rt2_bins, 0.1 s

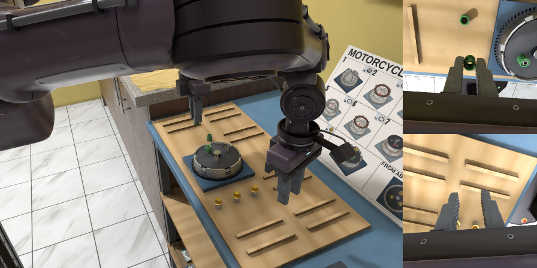R 513 -257 121, 0 0 -100, -94 -34 0, 29. L 472 107 112, 1 0 -100, 0 -100 0, 16. Base. Camera 178 -635 580, 32 77 -55, 91 -40 -4

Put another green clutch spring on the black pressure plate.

0 128 128 128 128 128 128 188 132 114 130 128 128 128 227 128 128 128
